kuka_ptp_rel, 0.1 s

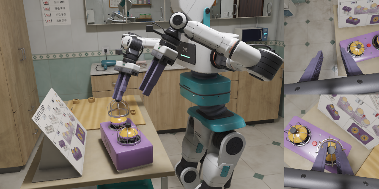R joints 97 16 -88 100 -107 79 63, 511 37 242, 43 19 -88, 40 -92 0, 22. L joints 107 75 -76 118 -91 91 38, 470 336 354, 50 -4 -86, -9 -100 0, 50. Torso joints 388. Base. Camera 744 1204 625, -28 -91 -30, -95 30 -4

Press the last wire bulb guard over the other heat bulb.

R: PTP_REL {A1 -0.45, A2 0.07, A3 -0.32, A4 0.04, A5 -0.50, A6 -0.35, A7 0.07}
R: GRIP(0.3)
